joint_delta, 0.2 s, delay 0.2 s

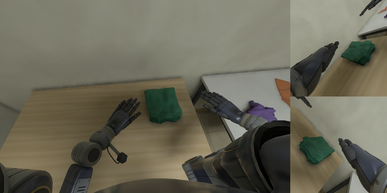R joints 66 4 7 108 67 -110 -75, 321 -367 1012, 38 20 -90, 80 42 43, 29, tips 55 104 74, 27 143 96, 4 154 102, -17 145 98, -40 123 86. L joints -10 -36 -8 134 23 -39 -31, 323 43 1013, 36 -26 -90, -73 52 -44, 29, tips 56 -104 74, 27 -144 97, 4 -153 102, -18 -145 97, -40 -123 85. Torso joints 699. Base. Camera 101 -9 1548, 55 -6 -83, -11 -99 0

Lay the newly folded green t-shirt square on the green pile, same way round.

done
